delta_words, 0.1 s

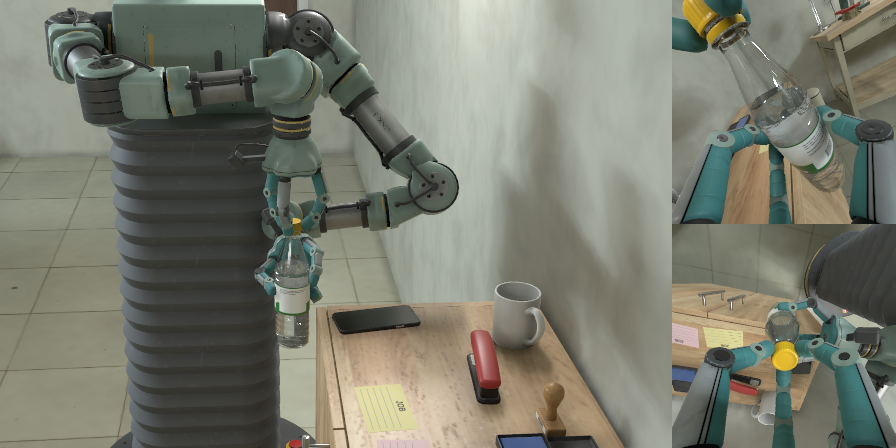R -63 578 1424, 0 100 0, 25 0 97, 26, tips 0 -21 146, 19 11 146, -18 10 145. L -49 693 1422, 15 9 -99, -99 0 -15, 42, tips 0 47 147, 7 -18 140, -11 -17 141. Camera 815, 0 38 93, 100 -1 0

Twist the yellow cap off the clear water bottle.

R up 2 ccw 28 close 15t500507497i490493495m509496496 L up 1 close 15t500474494i499516496m504511496
